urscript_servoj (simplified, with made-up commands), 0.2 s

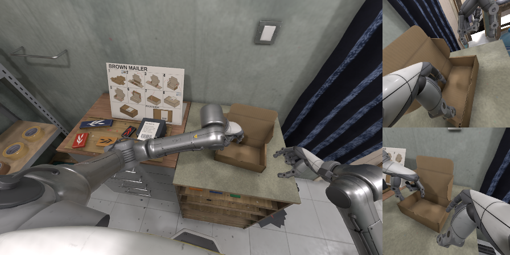R joints -4 37 -8 136 45 -71 40, 477 -236 990, -3 51 -86, 100 9 2, 41, tips 12 11 134, 16 91 135, 7 47 80, -11 43 71. L joints 37 21 -54 114 30 -78 29, 538 -50 963, -4 -1 -100, -68 73 2, 43, tips 12 -11 134, 16 -95 136, 7 -47 80, -11 -43 71. Torso joints 845. Base. Head 15 50. Camera 127 17 1540, 62 17 -77, 26 -97 0
right: servoj([-0.0624, 0.6376, -0.1462, 2.3791, 0.7802, -1.2395, 0.6946])
right: rq_move(153)
right: set_thumb([0.012, 0.011, 0.134])
right: set_index([0.016, 0.091, 0.135])
right: set_middle([0.007, 0.047, 0.080])
right: set_ring([-0.011, 0.043, 0.071])
left: servoj([0.6413, 0.3702, -0.9368, 1.9958, 0.5233, -1.3646, 0.5037])
left: rq_move(148)
left: set_thumb([0.012, -0.011, 0.134])
left: set_index([0.016, -0.095, 0.136])
left: set_middle([0.007, -0.047, 0.080])
left: set_ring([-0.011, -0.043, 0.071])
set_torso([0.845])
set_base([0.000, 0.000, 0.0000])
set_head([0.2618, 0.8735])

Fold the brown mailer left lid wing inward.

right: servoj([0.0156, 0.6457, -0.2730, 2.3970, 0.6863, -1.3081, 0.6613])
right: set_middle([0.006, 0.047, 0.079])
left: servoj([0.5674, 0.4639, -0.8188, 2.0838, 0.6471, -1.3394, 0.5175])
left: rq_move(177)
left: set_thumb([0.013, -0.020, 0.134])
left: set_index([0.016, -0.086, 0.136])
left: set_ring([-0.011, -0.044, 0.072])
set_base([0.000, 0.000, -0.0005])
